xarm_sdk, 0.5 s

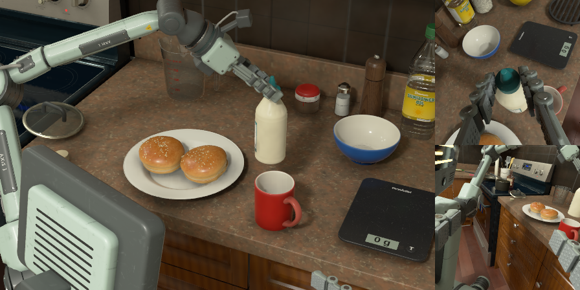R 373 -91 231, -31 95 -7, 95 31 -9, 116. L 561 372 269, 73 -10 -68, -14 -99 0, 33. Camera 86 -661 896, 28 78 -56, 94 -35 -1
right.set_servo_cartesian([373.2, -91.0, 230.7, -127.7, -83.5, 55.9])
right.set_gripper_position(850)
left.set_servo_cartesian([561.2, 372.1, 268.7, -179.8, -47.4, -8.2])
left.set_gripper_position(238)

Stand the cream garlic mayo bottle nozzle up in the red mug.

right.set_servo_cartesian([373.1, -91.3, 230.7, -127.7, -83.5, 55.9])
left.set_servo_cartesian([544.8, 300.3, 275.1, -180.0, -47.3, -14.5])
left.set_gripper_position(0)
